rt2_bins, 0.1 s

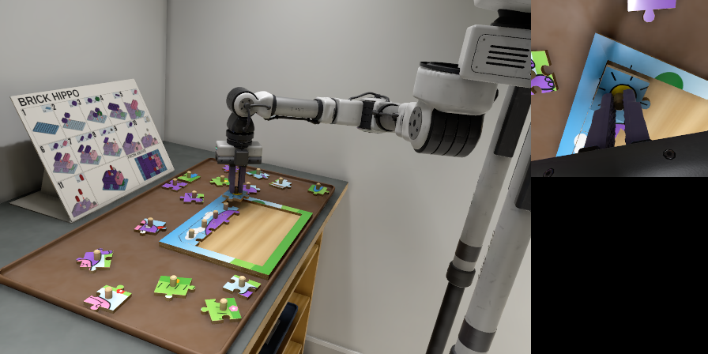R 689 -103 59, -1 -1 -100, -81 -59 1, 11. Base. Camera 273 839 482, 32 -88 -35, -92 -37 10

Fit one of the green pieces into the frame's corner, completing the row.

0 128 128 126 128 129 128 255 128 128 128
